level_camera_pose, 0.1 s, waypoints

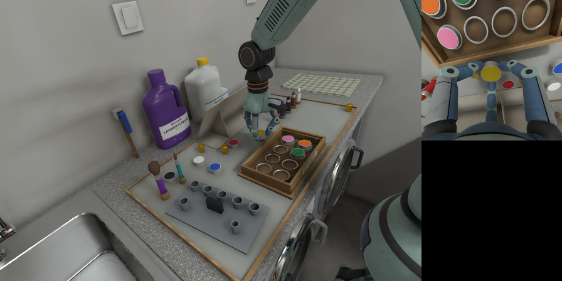R 102 397 615, 0 100 0, -100 0 -10, 33, tips 0 -25 146, 20 11 147, -22 12 146. Base. Camera 475, -8 55 83, 99 15 0
R526599404500600500400500490033t500500500i500500500m500500500 B500500500

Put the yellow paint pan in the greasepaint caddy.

R533597400500600499401500513018t500506498i492495497m507496497 B499500500
